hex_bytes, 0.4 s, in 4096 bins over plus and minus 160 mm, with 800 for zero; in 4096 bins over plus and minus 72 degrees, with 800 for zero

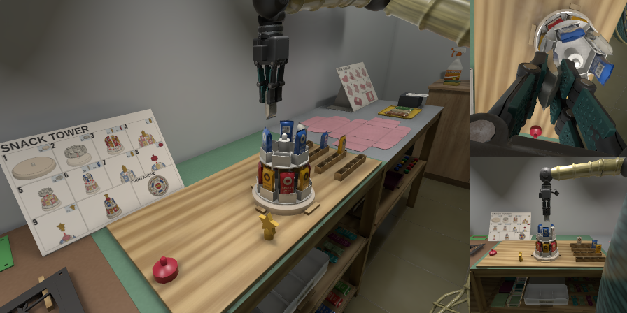R 90 146 700, 0 100 0, 66 0 -75, 15. Base. Camera 1246, -2 42 91, 100 5 0

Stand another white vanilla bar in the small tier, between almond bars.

7C98148668017FF7C7ED0800800800
